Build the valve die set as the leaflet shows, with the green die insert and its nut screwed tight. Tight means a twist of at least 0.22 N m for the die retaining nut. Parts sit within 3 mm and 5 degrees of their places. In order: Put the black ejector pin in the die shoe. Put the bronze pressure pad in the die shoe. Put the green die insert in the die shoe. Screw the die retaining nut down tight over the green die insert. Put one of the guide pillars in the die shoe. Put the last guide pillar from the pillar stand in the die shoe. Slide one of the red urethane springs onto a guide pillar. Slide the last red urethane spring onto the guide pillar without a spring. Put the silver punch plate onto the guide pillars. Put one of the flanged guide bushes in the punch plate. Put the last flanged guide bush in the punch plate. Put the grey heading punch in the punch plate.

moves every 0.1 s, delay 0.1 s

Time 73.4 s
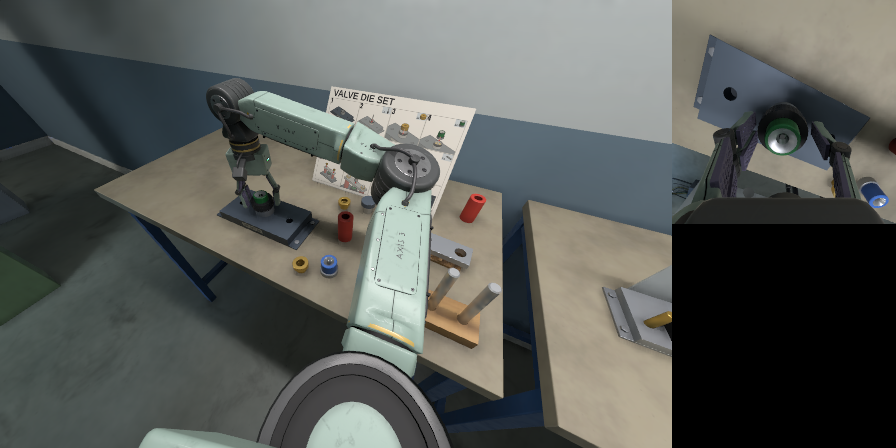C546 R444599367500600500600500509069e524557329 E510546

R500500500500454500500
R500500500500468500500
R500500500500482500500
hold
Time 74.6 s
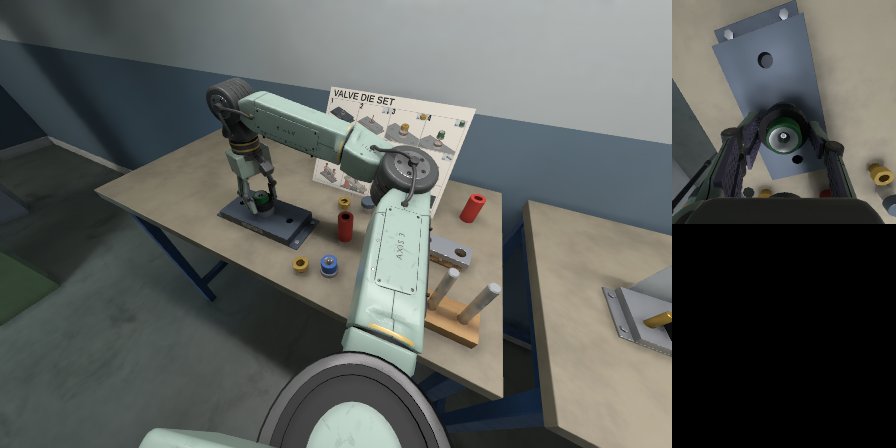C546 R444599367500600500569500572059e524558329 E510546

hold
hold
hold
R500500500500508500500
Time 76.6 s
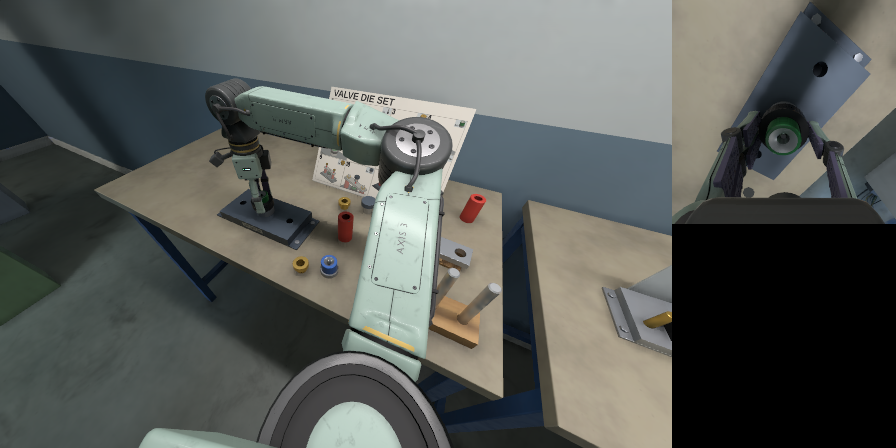C546 R444599367499600500505500400058e524546325 E510546

R501500500500531500500
R501500500500525500500e500498499
R502500500500522500500e501505502
R502500500499518500500e501510504
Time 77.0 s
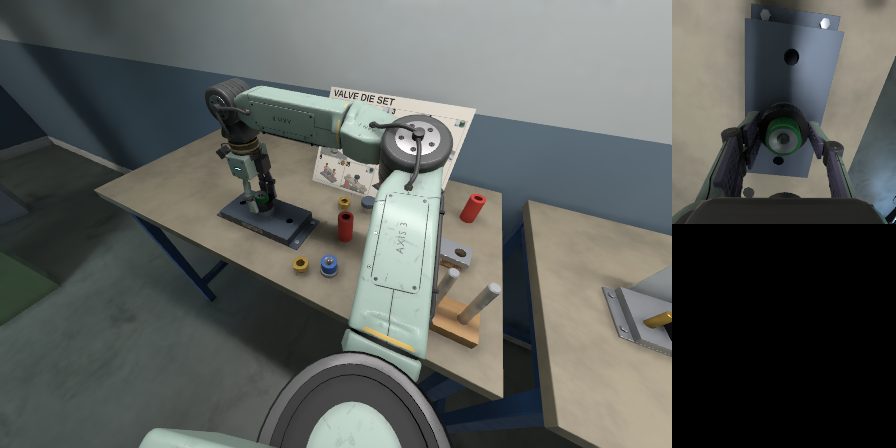C546 R444599367500600500461500408058e523545325 E510546

R501500500499515500500
R501500500500510500500
hold
hold
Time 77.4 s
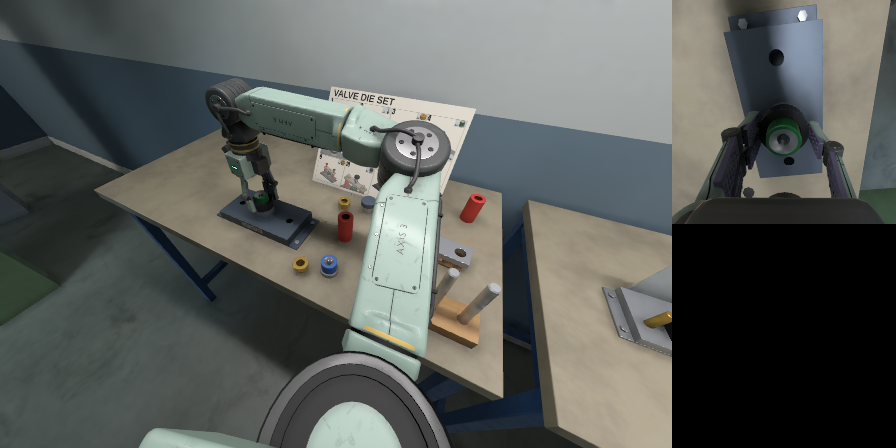C546 R444599367499600500444500417058e524547326 E510546

R501499500500501499519
hold
hold
hold
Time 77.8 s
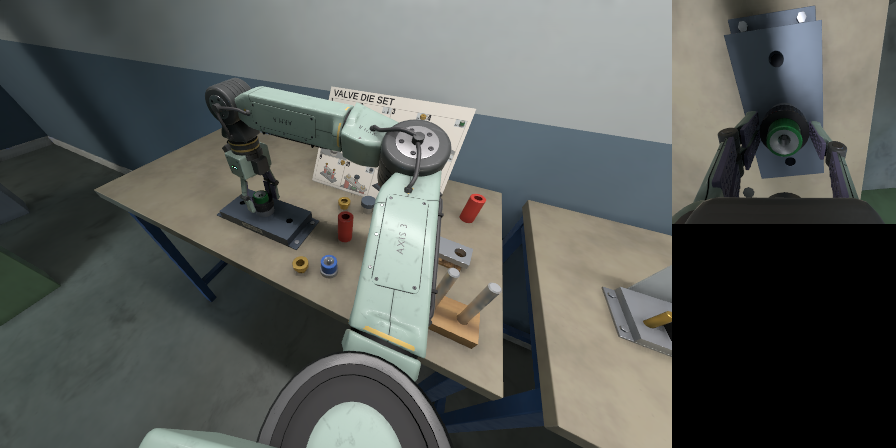C546 R444599367500600500443500418067e524547326 E510546

hold
hold
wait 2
R500496500
R500491500
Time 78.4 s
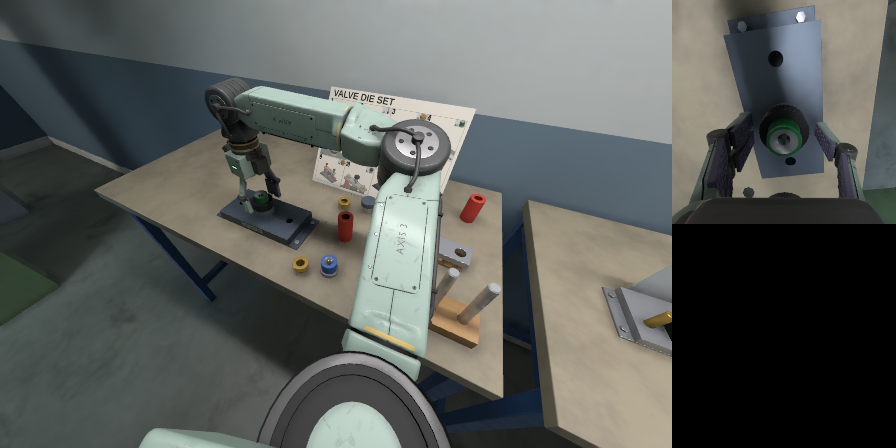C546 R444599367500600500443500418078e524547326 E510546

R500484500
R501478499500500500460
R509474494500498500460
R519473487500494500460
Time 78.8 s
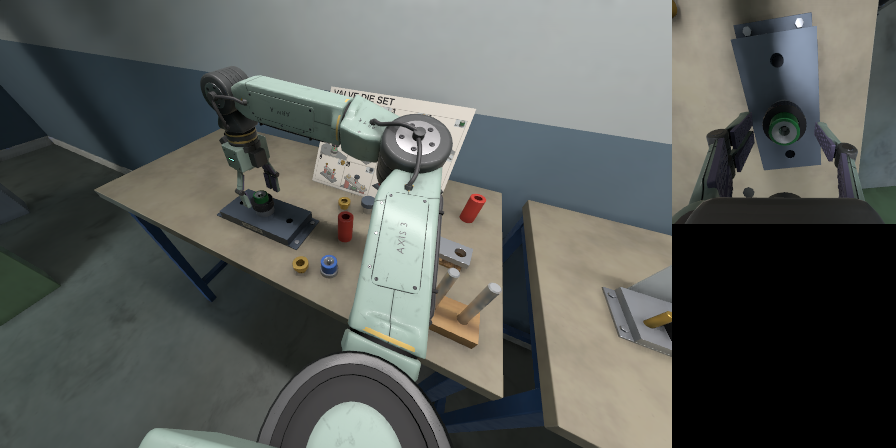C546 R444593367500600500443500418077e523544325 E510546

R530476479499489500500
R537482474499485500500
R542486471500482500500
R543489470500481500500e543507479
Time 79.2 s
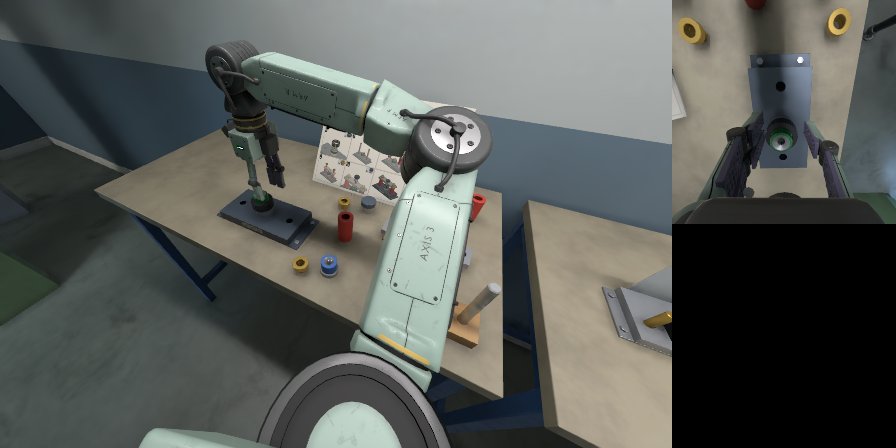C546 R455583360500600500455500411047e534540318 E510546

R543491470499481500500e540509478
R543493470498481499500e538510477
R542493470499482499500
R542493470499482500500
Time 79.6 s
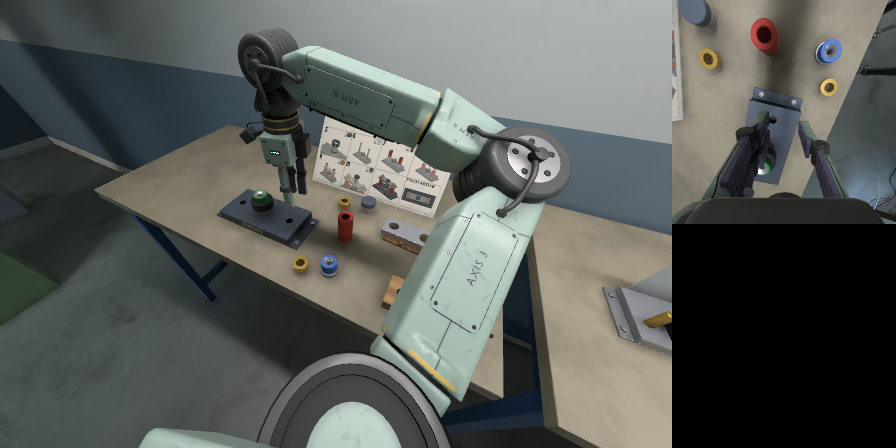C546 R473579347500600501480501402037e551543309 E510546

R544493470499481500500e535507466
R543493470499481499500e532499460
R542492470499481499500e529493453
R542492470499481499500e527493449
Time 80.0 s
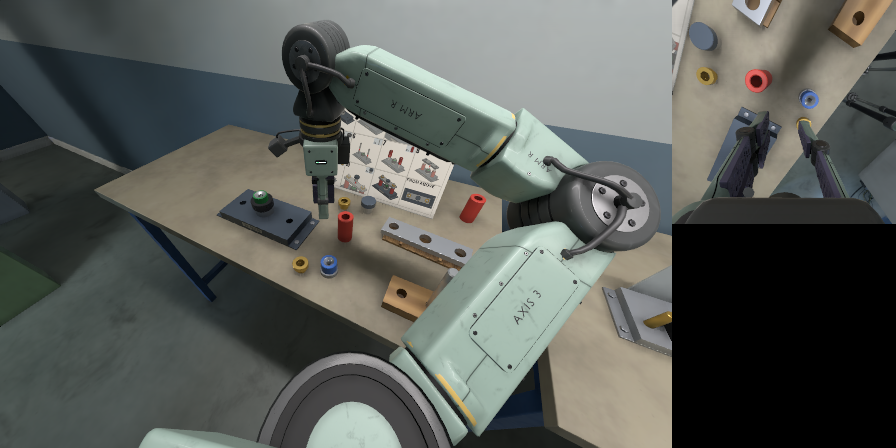C546 R491576335499600501507501400037e566546294 E510546

R543493471499481500500e524497449
R544493470499481500500e522499446
R543493469499481500500e518500445
R542493470499482499500e513497442
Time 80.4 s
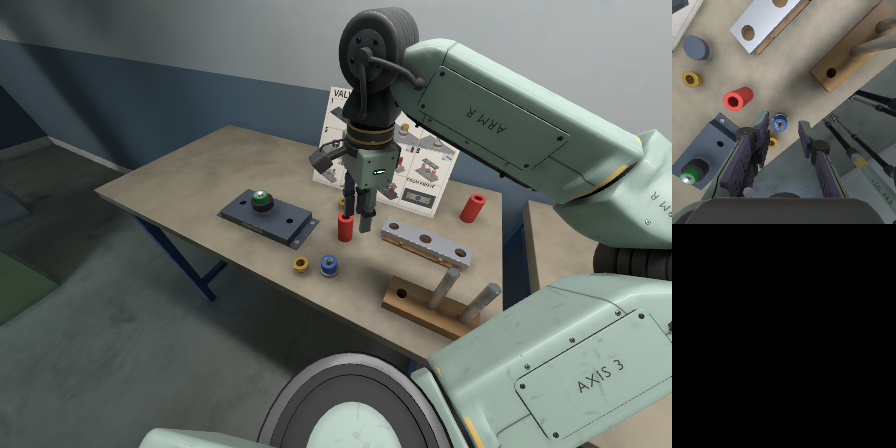C546 R509573322499600501533501406037e577545272 E510546

R542493470499482499500e508495438
R543493470499481500500e503495436
R543495471499482500500e498495436
R542497471499484500500e493495438
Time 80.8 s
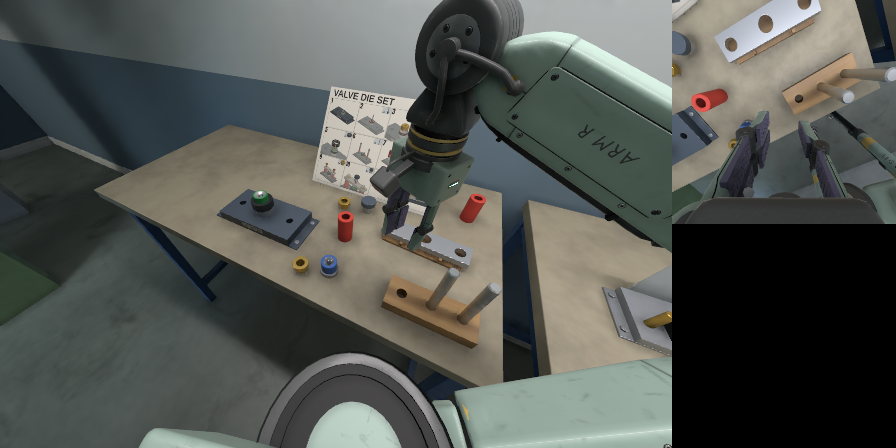C546 R526570310499600501557501418037e581544247 E510546

R535500475499489499500e493499451
R528503480500493499500e493502461
R517506488e493499474
R509508494e494497483
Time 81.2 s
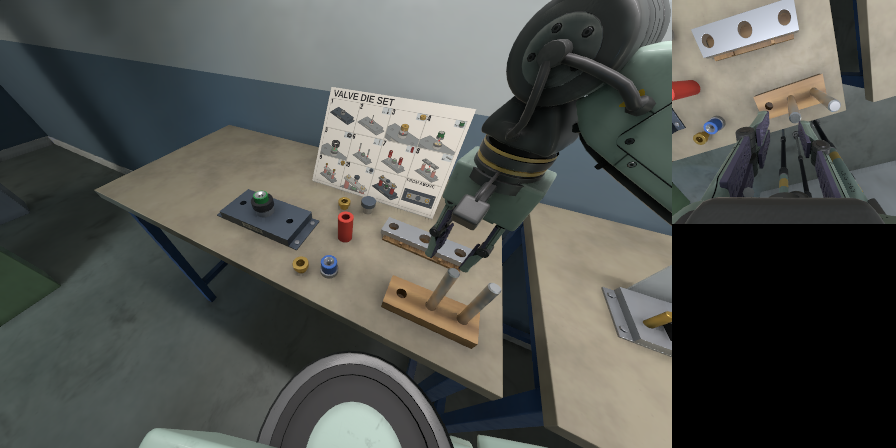C546 R541570300499600500570501429037e579544225 E510546

R503506498e497498493
R501504500e499499498
hold
hold
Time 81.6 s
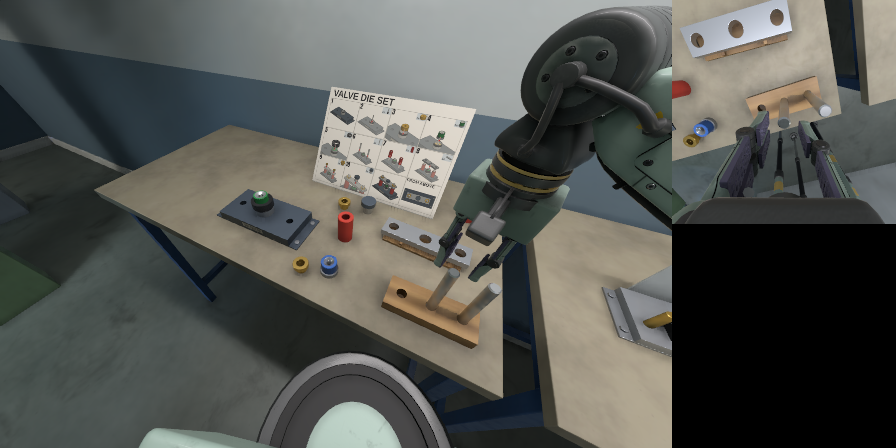C546 R543572298500600500571500429037e577543220 E510546

hold
R499506499
R499513499
R499523499
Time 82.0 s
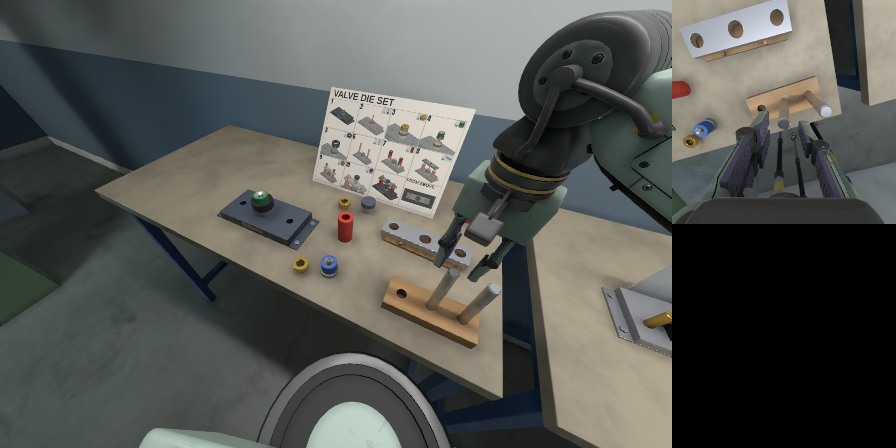C546 R543573298500600500571500429037e578544220 E510546

R500528500500500500488
R500525499e502510497
R500516500
hold
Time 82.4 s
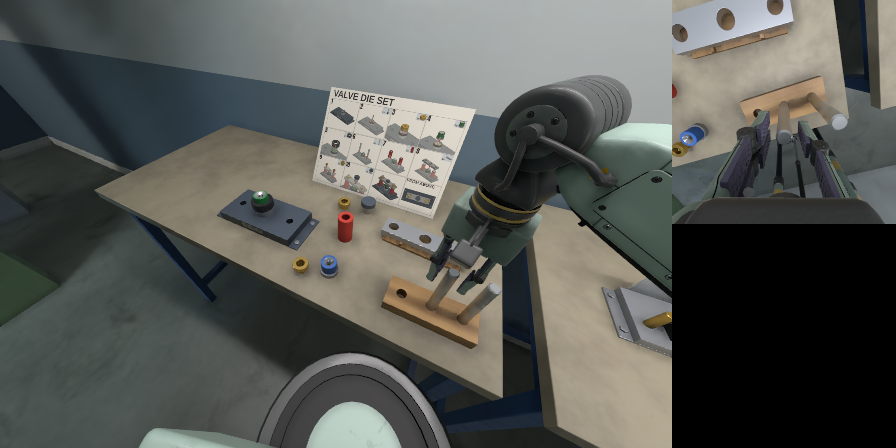C546 R543583298500600500571500429033e579549219 E510546

R500502500
hold
R500500500500500500484
hold
hold
